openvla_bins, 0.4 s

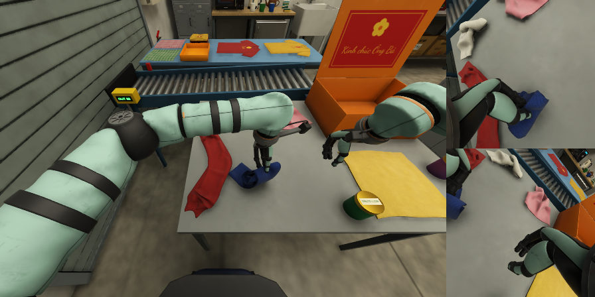R 315 31 436, 0 85 53, 0 -53 85, 20, tips 13 23 105, 18 56 105, 4 56 105. L 129 60 466, 17 95 28, 23 24 -94, 2, tips 13 -28 105, 18 -42 106, 3 -42 106. Base. Head 0 36. Camera 475, 0 -64 -77

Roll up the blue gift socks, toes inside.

128 128 128 128 128 128 64 128 128 128 128 128 128 128 128 128 116 122 138 98 121 102 0 128 128 128 128 128 128 128 128 128 128 128 128 128 128
